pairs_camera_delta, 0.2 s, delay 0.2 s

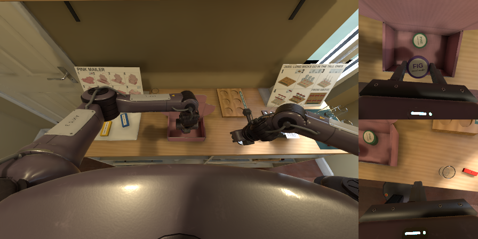R 283 90 610, -5 27 96, 98 -18 10, 0. L 38 49 702, -1 27 96, 100 0 1, 57. Base. Head 0 60. Camera 762, 0 -49 -87

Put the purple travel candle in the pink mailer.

R: position x=-2 y=+0 z=+0 rotation rx=+0.0 ry=+0.1 rz=-0.1 | L: position x=+6 y=+6 z=+7 rotation rx=-0.1 ry=+0.3 rz=-0.1 grip=-10 | base forward=+0 left=+0 turn_left=+0.0 | head pan=+0.1 tilt=-0.1
